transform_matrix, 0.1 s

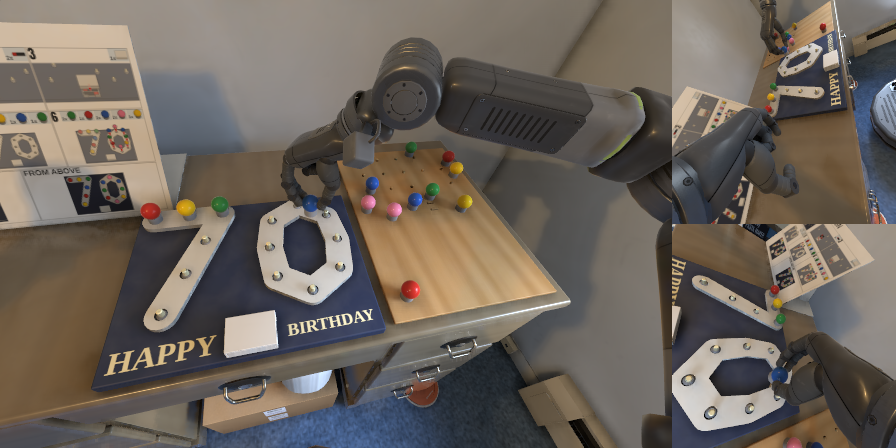R 542 -87 97, -1 -1 -100, 58 81 -1, 21, tips 15 29 124, 23 64 125, 6 64 125, -10 42 57, -22 42 51. L 441 343 153, 0 0 -100, -47 88 0, 32, tips 16 -15 108, 16 -79 109, 6 -44 74, -10 -40 66, -21 -39 59. Base. Head -15 33. Camera 225 -22 410, 62 -22 -75, -25 -97 8
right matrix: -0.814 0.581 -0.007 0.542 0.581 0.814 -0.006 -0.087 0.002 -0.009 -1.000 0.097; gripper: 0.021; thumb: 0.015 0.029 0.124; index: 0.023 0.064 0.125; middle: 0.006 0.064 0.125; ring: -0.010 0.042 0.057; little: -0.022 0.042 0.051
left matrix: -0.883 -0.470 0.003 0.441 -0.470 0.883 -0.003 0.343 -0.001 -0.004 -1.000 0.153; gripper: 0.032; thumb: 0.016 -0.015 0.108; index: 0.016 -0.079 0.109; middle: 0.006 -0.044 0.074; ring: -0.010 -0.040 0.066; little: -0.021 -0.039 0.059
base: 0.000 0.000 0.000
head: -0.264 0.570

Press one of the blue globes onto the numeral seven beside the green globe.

right matrix: -0.814 0.581 0.002 0.543 0.581 0.814 -0.001 -0.023 -0.003 0.001 -1.000 0.097; gripper: 0.005; thumb: 0.015 0.041 0.121; index: 0.023 0.060 0.124; middle: 0.006 0.059 0.124; ring: -0.011 0.042 0.057; little: -0.021 0.042 0.051
left matrix: -0.882 -0.471 0.003 0.440 -0.471 0.882 -0.004 0.343 -0.001 -0.004 -1.000 0.153; thumb: 0.016 -0.014 0.109; index: 0.016 -0.080 0.109
head: -0.263 0.568
